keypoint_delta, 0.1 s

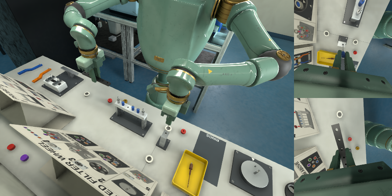R -209 449 537, 1 100 0, 49 -1 87, 17. L 110 461 327, -1 100 -1, 49 1 87, 11. Base. Camera 642, 4 73 69, 100 -5 0

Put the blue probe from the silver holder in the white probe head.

R500500500508499515492500486 L500498500494499492504500511 B500500500
